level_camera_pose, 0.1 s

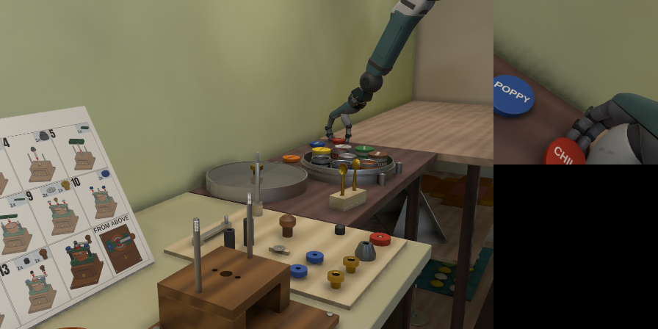R 325 371 1746, 0 100 0, -67 0 74, 50, tips 15 13 124, 24 78 125, 6 77 125. Base. Camera 1250, 0 26 97, 100 1 0
R581593686500600500433500574050t500500500i500500500m500500500 B500500500

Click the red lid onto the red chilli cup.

R581592686500600500433500574036t501515499i499494499m500496499
